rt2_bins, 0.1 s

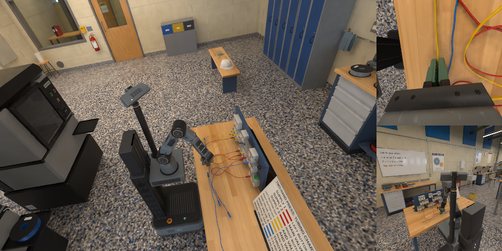R 373 10 38, -7 42 -90, 99 16 0, 3. Base. Camera 323 -980 1327, -3 76 -65, 98 -9 -15

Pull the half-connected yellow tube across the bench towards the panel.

0 128 128 127 128 128 129 254 128 128 128
